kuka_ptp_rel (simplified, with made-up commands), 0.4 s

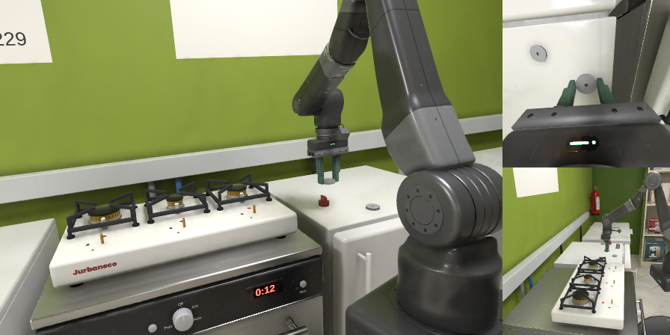R joints 16 32 92 0 56 -1, 480 -190 950, 0 -1 -100, 25 97 -1, 40. Torso joints 444. Base. Camera -159 528 1215, 80 -56 -23, -58 -81 -7

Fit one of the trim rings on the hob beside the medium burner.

PTP_REL {A1 -15.05, A2 -4.88, A3 5.24, A4 0.01, A5 -0.37, A6 15.05}
GRIP(0.6)
